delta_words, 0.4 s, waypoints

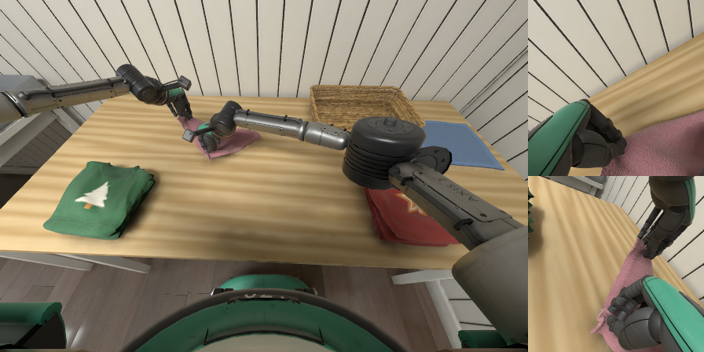R -193 459 433, -14 99 -3, -65 -7 76, 0, tips 18 47 120, 23 61 126, 4 58 124, -12 55 122, -28 56 109. L -273 395 541, 10 99 11, 7 10 -99, 0, tips 13 -44 125, 21 -49 125, 1 -53 127, -13 -47 122, -27 -49 110. Base. Head 0 49. Camera 501, 0 82 57, 100 0 0

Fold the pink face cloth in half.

R right 13 up 34 away 4 tipaway 1 tipleft 1t502521488i497479492m501491496r500499500l501499500 L left 3 up 26 near 1 tipaway 1 cw 2t507464481i499518491m504515492r500499500l500500500 B500500500 E500500
